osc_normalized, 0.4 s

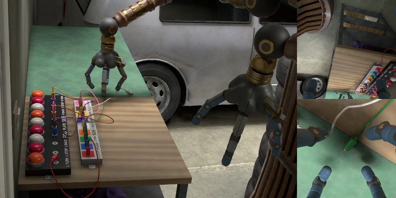R 609 -585 43, 0 1 -100, 98 -21 0, 95, tips 0 -57 179, 58 0 179, 0 58 179, -58 0 179. L 395 366 323, 5 -20 -98, 53 83 -15, 195, tips 0 110 179, 110 0 179, 0 -110 179, -110 0 179. Base. Camera 892 1336 885, -23 -88 -42, -97 21 10

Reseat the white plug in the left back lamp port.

[-0.019, -0.052, 0.007, -0.013, 0.007, 0.000, 0.02, 0.000, 0.000, 0.000, 0.000, 0.000, 0.000, 0.000, 0.000, 0.000, 0.000, 0.000, 0.000, 0.000, 0.000, 0.000, 0.000, 0.000, 0.000, -1.00, 0.000, 0.000, 0.000, 0.000, 0.000, 0.000, 0.000, 0.000, 0.000, 0.000, 0.000, 0.000, 0.000, 0.000, 0.000]
